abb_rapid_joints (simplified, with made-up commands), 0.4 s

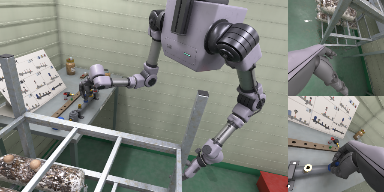R joints -7 8 104 -28 -87 74, 384 -409 959, 1 0 -100, 29 -96 0, 18, tips 14 31 124, 22 63 125, 5 65 125, -12 43 56, -28 40 51. L joints -49 3 88 90 -21 0, 50 136 758, 29 -85 -44, -56 -52 64, 96, tips 15 12 123, 26 -105 124, 5 -106 125, -16 -106 122, -40 -102 103. Torso joints 788. Base. Camera 635 586 1546, -50 -72 -48, -85 51 13
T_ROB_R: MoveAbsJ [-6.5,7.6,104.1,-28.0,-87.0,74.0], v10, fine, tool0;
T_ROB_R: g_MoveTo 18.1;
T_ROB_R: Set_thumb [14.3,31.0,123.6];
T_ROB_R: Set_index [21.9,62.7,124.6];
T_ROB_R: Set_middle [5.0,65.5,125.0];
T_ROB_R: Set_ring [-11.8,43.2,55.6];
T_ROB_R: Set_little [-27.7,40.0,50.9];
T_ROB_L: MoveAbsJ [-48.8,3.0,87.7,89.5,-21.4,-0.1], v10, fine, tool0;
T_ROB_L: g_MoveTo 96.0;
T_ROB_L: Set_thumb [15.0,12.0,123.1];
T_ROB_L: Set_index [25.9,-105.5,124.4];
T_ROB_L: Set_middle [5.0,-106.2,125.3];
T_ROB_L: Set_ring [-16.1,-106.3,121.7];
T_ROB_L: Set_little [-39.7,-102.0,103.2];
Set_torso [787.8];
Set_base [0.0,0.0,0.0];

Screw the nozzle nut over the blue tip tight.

T_ROB_R: MoveAbsJ [-6.6,7.6,104.2,-27.8,-87.0,73.9], v10, fine, tool0;
T_ROB_R: g_MoveTo 22.3;
T_ROB_R: Set_thumb [14.0,28.4,122.9];
T_ROB_R: Set_index [22.0,65.1,124.8];
T_ROB_R: Set_middle [5.0,67.6,125.2];
T_ROB_R: Set_ring [-11.6,43.3,55.6];
T_ROB_R: Set_little [-27.5,40.0,50.8];
T_ROB_L: Set_index [25.9,-105.4,124.4];
Set_base [0.1,0.0,0.0];
